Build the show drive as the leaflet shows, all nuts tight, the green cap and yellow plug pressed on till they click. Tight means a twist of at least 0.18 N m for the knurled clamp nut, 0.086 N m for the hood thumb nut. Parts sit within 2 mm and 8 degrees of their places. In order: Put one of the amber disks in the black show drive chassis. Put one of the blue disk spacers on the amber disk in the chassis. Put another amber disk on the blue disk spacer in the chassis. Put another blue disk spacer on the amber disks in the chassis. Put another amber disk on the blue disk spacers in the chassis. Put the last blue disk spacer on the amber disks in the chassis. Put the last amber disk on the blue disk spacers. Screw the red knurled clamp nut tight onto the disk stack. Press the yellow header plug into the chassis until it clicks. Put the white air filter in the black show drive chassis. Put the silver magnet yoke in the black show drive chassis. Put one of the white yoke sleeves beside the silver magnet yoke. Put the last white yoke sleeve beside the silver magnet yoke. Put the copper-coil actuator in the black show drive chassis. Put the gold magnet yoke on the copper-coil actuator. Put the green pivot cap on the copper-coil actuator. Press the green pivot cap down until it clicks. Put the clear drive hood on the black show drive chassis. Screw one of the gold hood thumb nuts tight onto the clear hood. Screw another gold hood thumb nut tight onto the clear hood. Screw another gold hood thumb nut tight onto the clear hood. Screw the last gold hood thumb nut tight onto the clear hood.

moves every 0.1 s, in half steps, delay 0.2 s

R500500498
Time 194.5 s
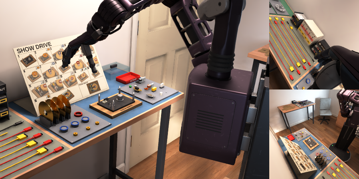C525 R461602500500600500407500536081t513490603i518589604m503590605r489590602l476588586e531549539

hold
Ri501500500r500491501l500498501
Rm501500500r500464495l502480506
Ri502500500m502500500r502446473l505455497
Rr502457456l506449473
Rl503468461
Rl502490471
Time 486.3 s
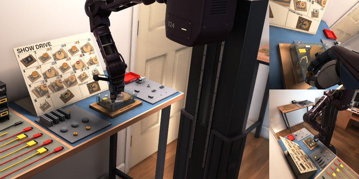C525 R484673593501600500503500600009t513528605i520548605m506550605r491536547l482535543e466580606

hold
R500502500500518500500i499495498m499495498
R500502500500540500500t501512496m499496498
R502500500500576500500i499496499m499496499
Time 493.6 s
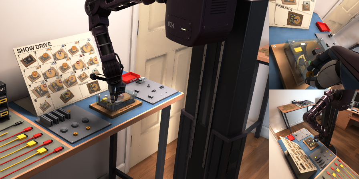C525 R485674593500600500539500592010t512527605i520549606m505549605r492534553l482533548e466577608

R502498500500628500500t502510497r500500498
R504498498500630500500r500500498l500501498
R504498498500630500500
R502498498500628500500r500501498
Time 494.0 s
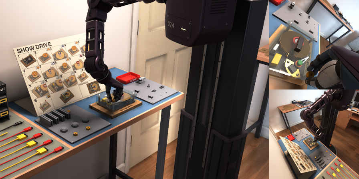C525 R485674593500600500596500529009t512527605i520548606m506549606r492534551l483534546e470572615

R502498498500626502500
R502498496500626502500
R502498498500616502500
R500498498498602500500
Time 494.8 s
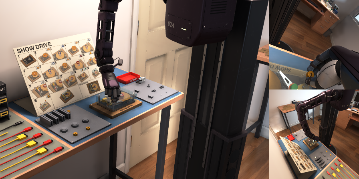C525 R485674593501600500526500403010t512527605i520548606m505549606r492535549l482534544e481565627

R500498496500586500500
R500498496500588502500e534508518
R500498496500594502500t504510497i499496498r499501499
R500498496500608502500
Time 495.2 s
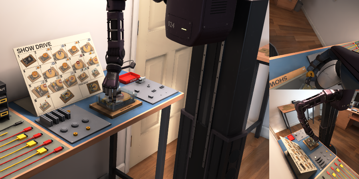C525 R485674593501600500469500405010t512527605i520548606m505549606r492535549l482534544e487566630

R498500498500620502500
R500498498502628500500
R500498498502612500500
R502500498502568500500
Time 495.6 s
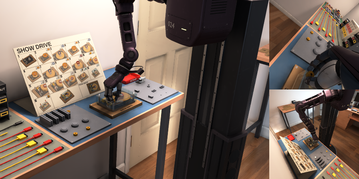C525 R485674593500600499417499444010t513527605i520549605m505549606r491536548l482534544e492569632

Rt501509498i499494498
R500498498500504500500
R500498498
Rt501508498i499495498
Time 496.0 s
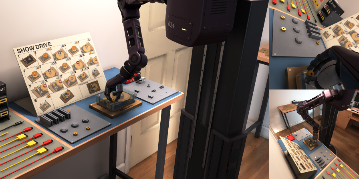C525 R485674593500600500400500493009t514527605i520549606m505549606r491536548l482534544e497575632

Rt500504499i499498499m500498499
R500498496500498500500t500499500i500501500m500501500
R500498496500486500500t500497500i500503500m500503500
R500500498500470500500t500495500i500504500m500505500
R500500496500438500500t500495500i500506500m500506500r500499502l500500501
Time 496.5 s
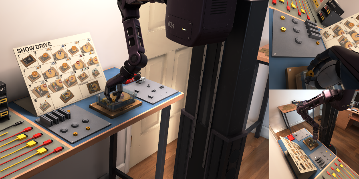C525 R485674593500600500401500489013t513526605i521551606m506551606r491536548l482534544e497574632

R498500496500404500500t500498500i500504500r500498503l500499503
R500498496500384500500m500502500r500499502
R500498496500380500500r501498503l500500503
R502500498500388500500t499501500r501499503
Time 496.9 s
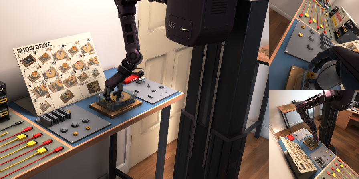C525 R485674593500600500416500445022t513522605i520556605m506556606r491534550l482533546e493570632

R502500500500402498500e464484484
R502500500500412498500r500501503l501499502
R498498498500418500500e468494482
R502500496500420500500
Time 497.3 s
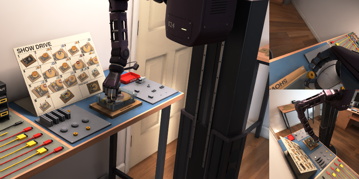C525 R485674593500600499483499401021t512523605i520556605m506556606r492533554l482533549e485565629

R502498496500418500500e470500480
R504498498502416498500
R502498498500410498500
R502500500502404498500
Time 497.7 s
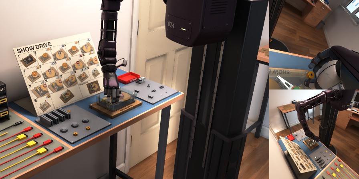C525 R485674593499600499532499405021t512523605i520556605m506556606r492534555l482533550e481565627

R502500498502392500500
R502500498500380500500e466518464
R502500498500372498500
R500498498502370498500
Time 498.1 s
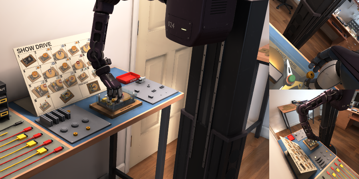C525 R485674593500600499590500457021t512523605i520556605m506556606r492534555l482533550e474568621

R502498498502372500500
R502498498500372500500
R502500498500370498500
R502500496502370498500e478526460
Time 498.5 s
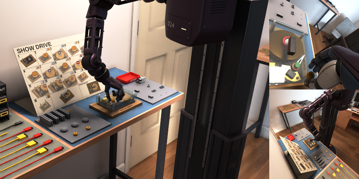C525 R485674593500600500590501543021t512523605i520556605m506556606r492534555l482533550e469573613

R502500496502370500500
R502498494500372500500
R504498496500406498500
R504498496500454498500e494508486
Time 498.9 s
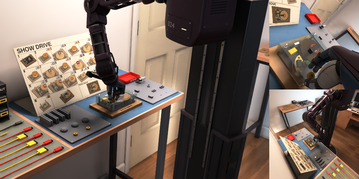C525 R484674593499600500523500597021t512523605i520556605m506556606r492534555l482533550e465578606

hold
hold
R502500498
Rt500506500i499494500m500494500
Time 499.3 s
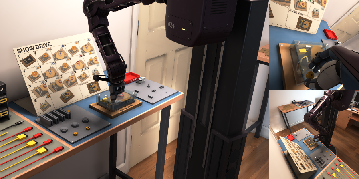C525 R484674593500600500503500600021t512523605i520556605m506556606r492534555l482533550e465579604

hold
Rt500506500i500494500m500494500
Rt500501499i500494499m500494499
R502500500500502500500i500494500m500498499
